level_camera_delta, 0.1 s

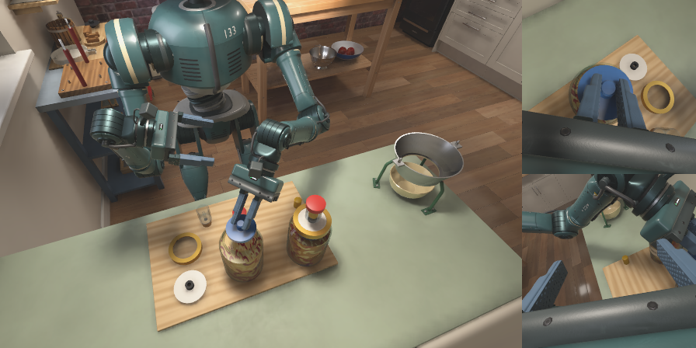R -130 442 485, 93 34 14, 11 9 -99, 110. L -53 549 333, -37 69 -63, -87 -1 50, 19. Base. Camera 1567, -1 76 65, 100 1 0

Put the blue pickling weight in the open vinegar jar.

R500500500 L497506495500500500494 B500500500
